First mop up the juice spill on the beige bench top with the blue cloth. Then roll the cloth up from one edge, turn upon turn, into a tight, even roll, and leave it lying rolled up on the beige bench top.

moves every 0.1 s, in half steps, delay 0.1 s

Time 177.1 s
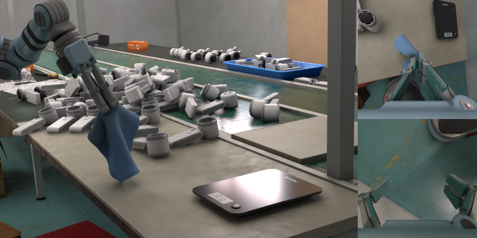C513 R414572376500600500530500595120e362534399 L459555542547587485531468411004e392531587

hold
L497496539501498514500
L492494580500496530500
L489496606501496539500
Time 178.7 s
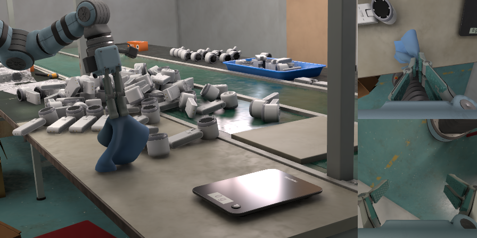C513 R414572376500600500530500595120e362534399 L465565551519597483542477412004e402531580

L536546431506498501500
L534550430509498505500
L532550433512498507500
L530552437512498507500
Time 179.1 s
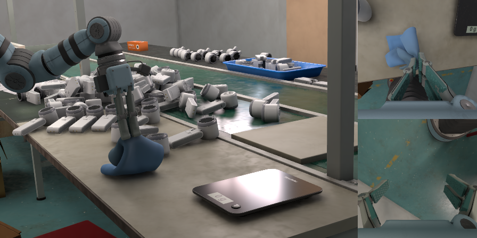C513 R414572376500600500530500595120e362534399 L473575537515598488543483412004e409538558

L530556437511498509500
L528556442511498509500
L526554448512498511500
L522546457510500510500
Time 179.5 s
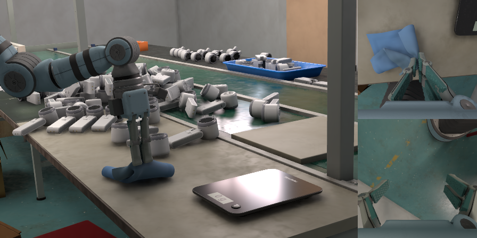C513 R414572376500600500530500595120e362534399 L478585526507600495545492411004e416534540

L518540464508500507500
L514532476504500505500
L510522483503500504500
L505510491502500501500
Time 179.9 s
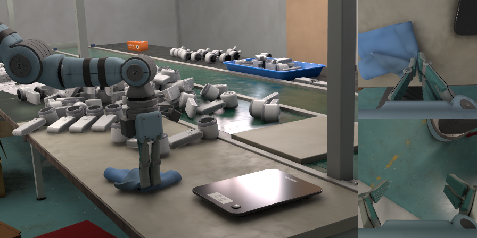C513 R414572376500600500530500595120e362534399 L481593520500600499546499411004e424525532

hold
hold
hold
hold
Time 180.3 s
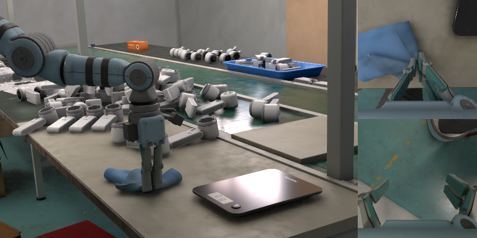C513 R414572376500600500530500595120e362534399 L482594519501600500545499411004e424524531

L496488507490496494500
L493474517476492489500
L484476528469490485500
L481488535469490485500
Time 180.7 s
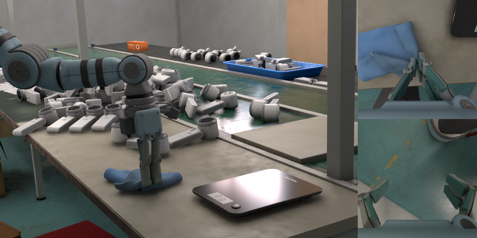C513 R414572376500600500530500595120e362534399 L480590523510598485549482415004e417533540

L481500535473492487500
L483506531480496491516
L485504526493498496500
L486498522503498502524
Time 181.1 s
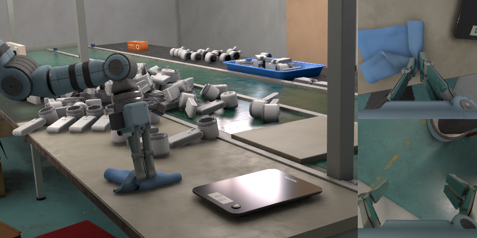C513 R414572376500600500530500595120e362534399 L477590529516596476551471419025e408539553

L487482511515500510500
L487466499524500515513
L476454486527494517500
L464452478524488518508
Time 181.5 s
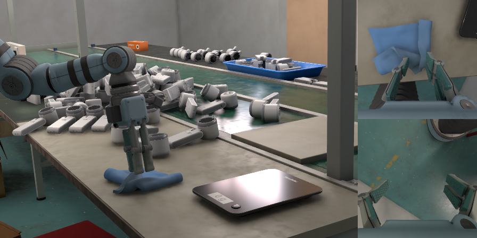C513 R414572376500600500530500595120e362534399 L472583528507599491555488417047e411538548

L462462479521488516500
L466478483517490511500
L480492491508494507500
hold
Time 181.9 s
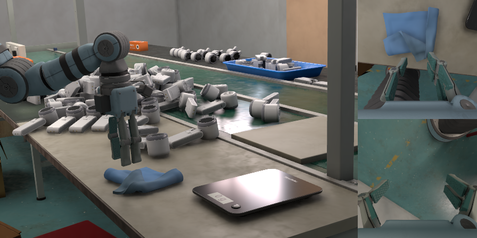C513 R414572376500600500530500595120e362534399 L467579525501600500560499420049e410539540

L498500499501500503500
hold
hold
hold
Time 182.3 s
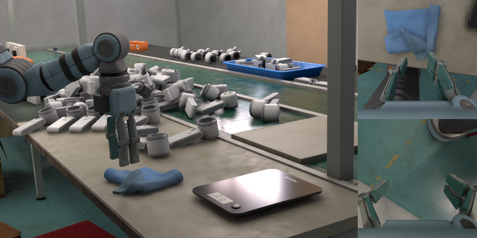C513 R414572376500600500530500595120e362534399 L467579525500600500560500420048e411539540

L511522483493504496510
L523546467489508491500
L517556466487508490500
L504552477490506492500
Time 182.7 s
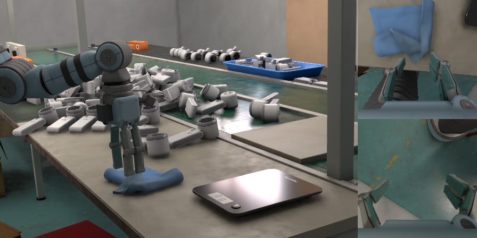C513 R414572376500600500530500595120e362534399 L470587521504600494557493418058e410539538

L498546487494502494500
L498538492
L497520489499494497500
L495508484499488497500
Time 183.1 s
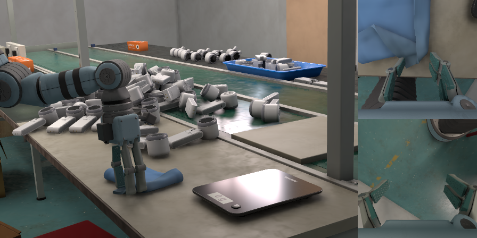C513 R414572376500600500530500595120e362534399 L469594518506599492558490419059e408541537

L494502469498480499500
L495500456500474500500
L501500445500472500500
L507500442498472499500
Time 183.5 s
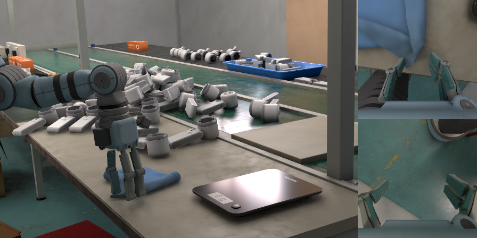C513 R414572376500600500530500595120e362534399 L469594510507599493570490429059e407541531

L514500442498474499500
L518500446500480500500
L514500467500488500500
L505500487
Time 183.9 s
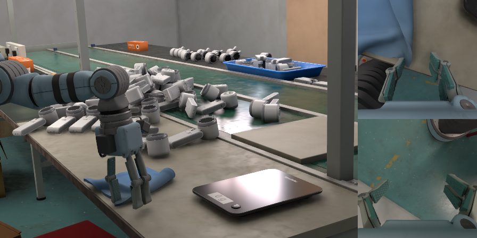C513 R414572376500600500530500595120e362534399 L472594500508600495580490440059e411536523

L501500498
hold
hold
hold
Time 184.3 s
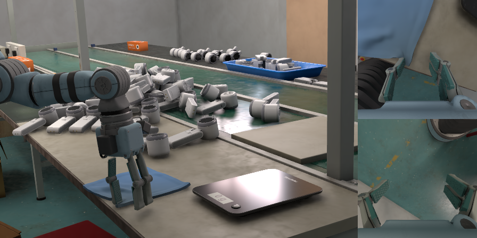C513 R414572376500600500530500595120e362534399 L472594500508599494580490440059e410536523

hold
hold
L500482500
L501466507500502500516
L501476539502512501500
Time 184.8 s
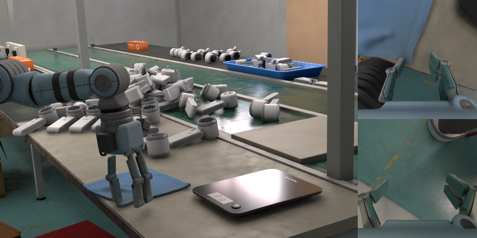C513 R414572376500600500530500595120e362534399 L472591500509599494579490440058e410536523

L500500573504522505533
L500512594507526508500
L502514599507526508526
L502514599508528507500
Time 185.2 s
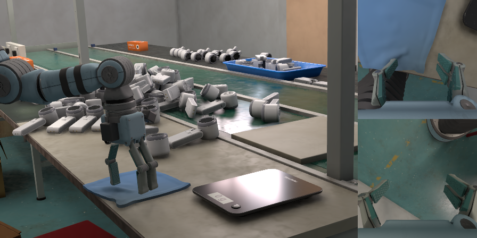C513 R414572376500600500530500595120e362534399 L472592517504600496568495427099e412537534

L501514590508526507500
L501520556506516506500
L500526521
L501524503
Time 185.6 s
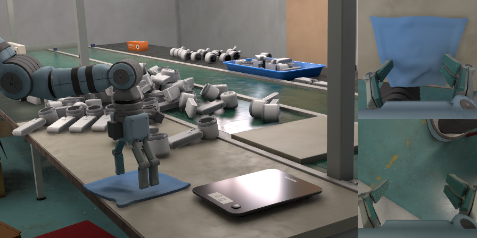C513 R414572376500600500530500595120e362534399 L472596530500600499559500419109e413536541

L500518500501500498503
L505508503501506498500
L508506507501512498506
L513506510500516500500
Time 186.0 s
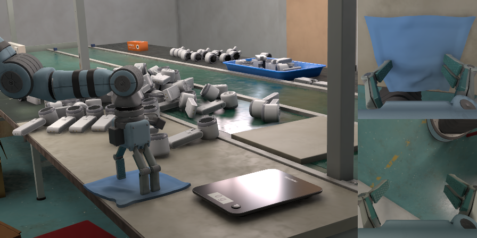C513 R414572376500600500530500595120e362534399 L473599530500600500554500416115e414536541

L514504512500516500503
L514504512500516500500
L512504511500516500500
L510492508501512498500
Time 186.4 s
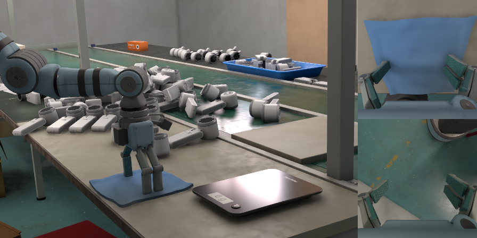C513 R414572376500600500530500595120e362534399 L475599532500600500545500411119e417533541

L505478498501504498490
L510456466500498500490
L513442439500494500462
L510456449
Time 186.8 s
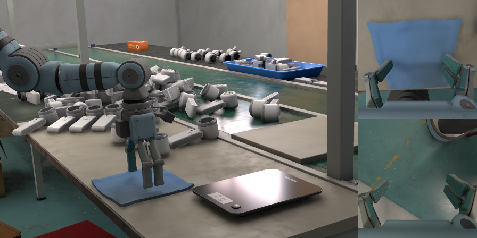C513 R414572376500600500530500595120e362534399 L478591527501600500545500410093e418532538

hold
hold
hold
hold
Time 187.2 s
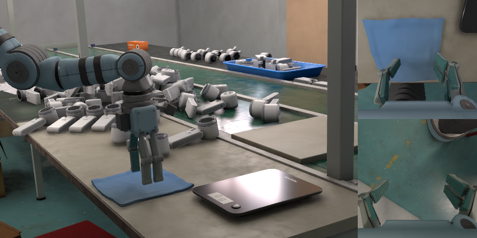C513 R414572376500600500530500595120e362534399 L478589524500600500545500411080e419531536

hold
hold
R500504500 L498502499
R500512500e500512500 L500512500e500512500
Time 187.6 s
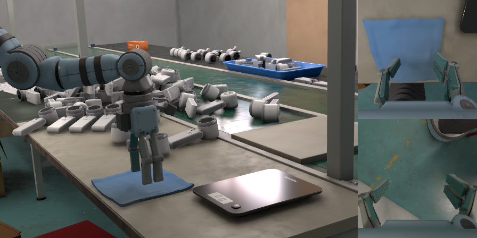C513 R414573376500600500530500595120e362534399 L478590524500600500545500411080e419531536

R500520500e500522500 L500520500e501522498
R500518500e501522498 L500520500e500522500
R500508500
hold
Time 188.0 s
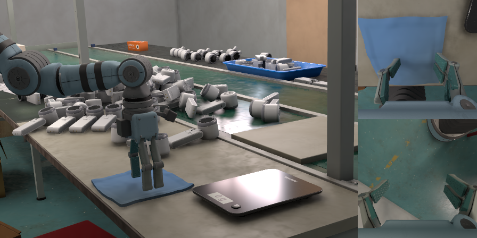C513 R415576376500600500530500595120e362538399 L478593524500600500545500411080e419534536

hold
hold
hold
L521498466500498500460
L538498439499498502460
